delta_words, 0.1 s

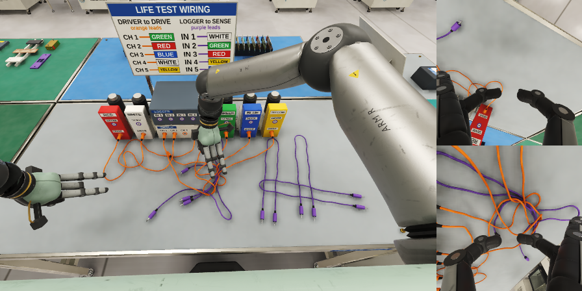R -46 609 403, -11 97 -24, 48 -16 -86, 23, tips 0 -21 129, 23 101 131, 0 20 131, -23 101 131. L -425 541 219, 2 97 22, -92 11 -37, 24, tips 0 22 129, 23 -100 131, 0 -20 130, -23 -103 129. Base. Head -2 53. Camera 694, 0 80 60, 100 0 0

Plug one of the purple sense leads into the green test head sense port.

R left 3 down 17 near 2 tipaway 1 ccw 13 tipleft 1 open 1t500500500i500502499m500500500r500502498 L right 0 open 1t500500500i500498498m500500500r500501501 B500500500
